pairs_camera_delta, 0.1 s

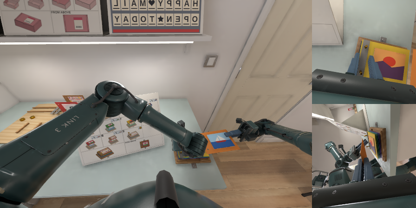R 360 158 526, -98 19 -2, 14 76 64, 4. L 123 208 533, -3 37 93, 100 -2 4, 24. Base. Head 4 39. Camera 557, 0 -78 -63

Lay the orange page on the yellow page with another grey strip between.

R: position x=-22 y=+0 z=+2 rotation rx=+0.0 ry=+0.2 rz=+0.2 grip=-4 | L: position x=-2 y=-10 z=-22 rotation rx=-0.1 ry=-0.1 rz=+0.0 | base forward=+0 left=+0 turn_left=+0.0 | head pan=+0.0 tilt=-0.1
